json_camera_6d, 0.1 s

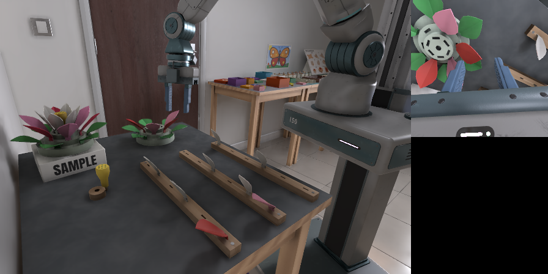R -85 -89 714, -6 96 27, 95 14 -29, 47. Base. Camera 1080, 2 -93 -37
{"arm": {"position": [-0.085, -0.089, 0.714], "rotation": [0.315, -0.242, 0.918, 0.947, 0.139, -0.289], "gripper": 0.047}, "base": [0.000, 0.000, 0.000]}

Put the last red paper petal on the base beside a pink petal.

{"arm": {"position": [-0.074, -0.069, 0.663], "rotation": [0.005, -0.263, 0.965, 1.000, 0.018, 0.000], "gripper": 0.047}, "base": [0.000, 0.000, 0.000]}
